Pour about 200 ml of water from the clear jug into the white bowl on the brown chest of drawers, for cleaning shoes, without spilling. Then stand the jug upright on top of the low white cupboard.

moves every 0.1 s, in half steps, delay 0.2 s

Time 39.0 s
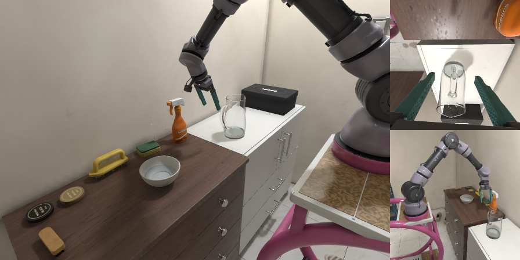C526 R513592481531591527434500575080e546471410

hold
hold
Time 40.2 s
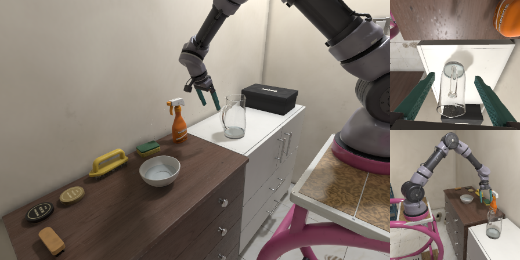C526 R513592481531591527434500575080e546471410

hold
hold
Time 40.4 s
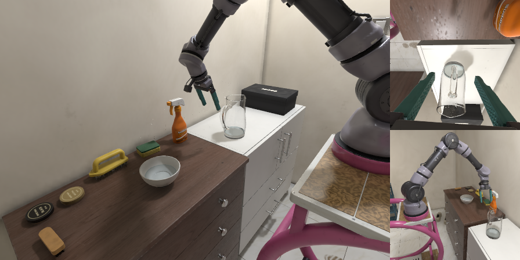C526 R513592481531591527434500575080e546471410

hold
hold
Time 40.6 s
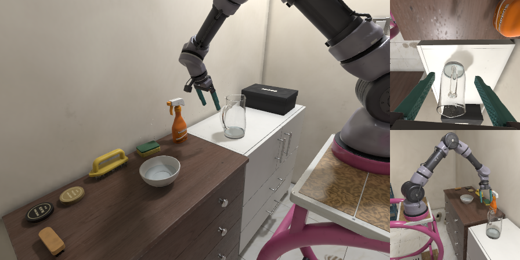C526 R513592481531591527434500575080e546471410

hold
hold
